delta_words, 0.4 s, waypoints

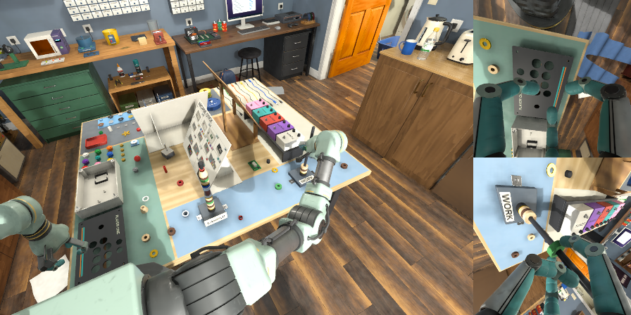R 280 664 704, -1 75 66, 0 -66 75, 35, tips 0 29 102, 23 10 148, -21 11 148. L -574 697 295, 0 100 -1, -42 -1 -91, 44, tips 0 30 133, 26 -15 133, -26 -15 132. Base. Camera 857, -4 70 71, 100 5 0

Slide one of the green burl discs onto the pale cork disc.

R down 83 near 1 tipaway 0 close 15i493499498m505500499 L right 0 open 1t500501500i500500500m500500500 B500500500
